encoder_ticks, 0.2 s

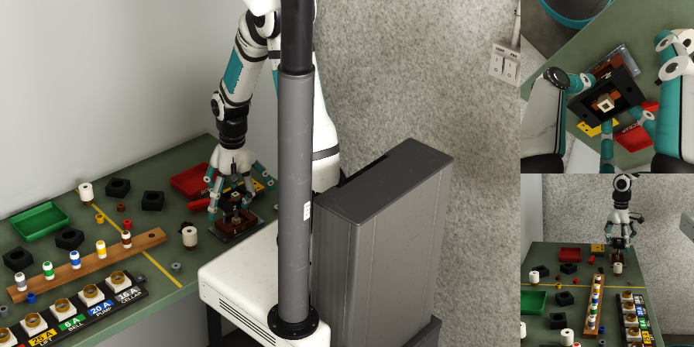R joints 18 16 133 0 32 -13, 419 -119 95, 0 0 -100, 100 -10 0, 59, tips 0 -38 146, 89 -29 145, 22 30 146, -23 30 146, -89 -29 145. Torso joints 724. Base. Camera -748 928 1250, 59 -57 -57, -70 -71 -1
2257,2227,3557,2046,2410,1905,59,0,-38,146,89,-29,145,22,30,146,-23,30,146,-89,-29,145,724,0,0,2048

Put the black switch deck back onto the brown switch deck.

2257,2237,3557,2045,2399,1906,44,0,-30,144,90,-29,145,20,25,144,-21,23,144,-90,-29,145,724,0,0,2048
